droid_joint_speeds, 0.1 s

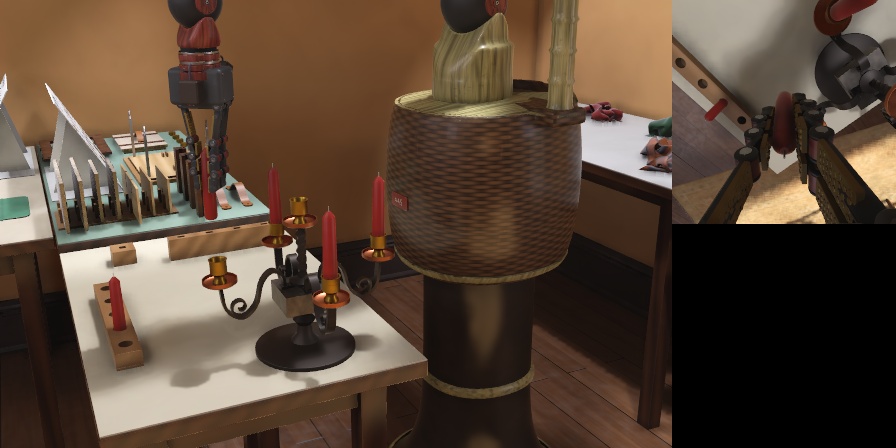R joints -8 19 34 85 0 41 -39, 616 87 1049, 1 0 -100, -74 67 -1, 18. Torso joints 365. Base. Camera 958 1289 1378, -41 -86 -32, -90 44 -3

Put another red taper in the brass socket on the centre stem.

[-0.34, -0.37, 0.01, 0.31, 0.00, 0.06, 0.34, 1.00, 0.000, 0.000, 0.000, 0.00]
